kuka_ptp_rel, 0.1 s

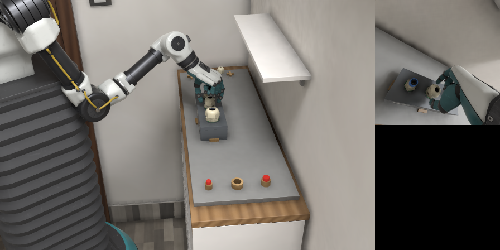R joints 17 0 100 -25 -88 39, 495 -303 99, 1 0 -100, 72 -70 1, 27, tips 13 18 124, 16 76 126, 7 45 68, -10 41 60, -22 39 55. Torso joints 440. Base. Camera -263 -1285 796, 47 70 -54, 81 -58 -3

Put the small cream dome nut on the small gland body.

GRIP(25.8)
SET_middle({middle_x 0.0, middle_y -0.4, middle_z 1.6})
